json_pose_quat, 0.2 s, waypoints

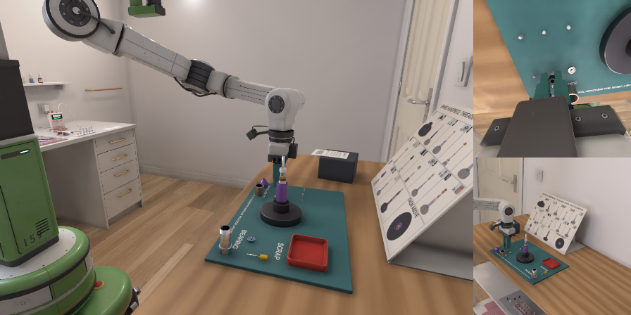R 845 141 42, 0 0 -100, 0 -100 0, 11. Base. Camera 965 -584 340, -31 90 -29, 95 32 0
{"arm": {"position": [0.845, 0.141, 0.042], "rotation": [0.001, -1.000, -0.002, 0.002], "gripper": 0.011}, "base": [0.000, 0.000, 0.000]}

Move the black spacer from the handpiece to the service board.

{"arm": {"position": [0.845, 0.141, 0.033], "rotation": [0.001, -1.000, -0.001, 0.001], "gripper": 0.009}}
